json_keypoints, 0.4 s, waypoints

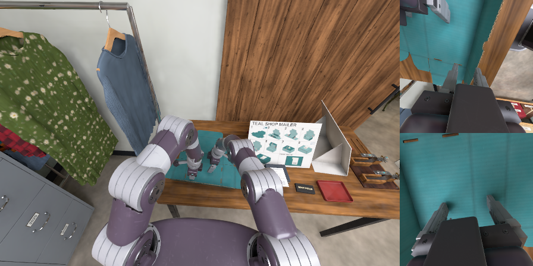R 551 -24 18, 0 26 -97, 100 0 0, 93. L 428 75 111, 7 9 -99, -100 5 -6, 39. Base. Camera 21 4 911, 67 5 -74, 7 -100 0
{"right": {"points": [550.4, -55.3, 133.8, 493.9, -24.0, 17.8, 607.2, -23.9, 18.1]}, "left": {"points": [419.3, 63.9, 230.3, 398.2, 76.5, 109.2, 456.9, 73.5, 113.0]}, "base": [0.0, 0.0, 0.000]}

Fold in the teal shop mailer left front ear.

{"right": {"points": [547.2, -54.8, 126.9, 491.2, -23.5, 10.5, 605.2, -23.2, 11.6]}, "left": {"points": [341.6, 124.9, 222.4, 327.0, 156.4, 102.0, 398.3, 150.7, 113.7]}}
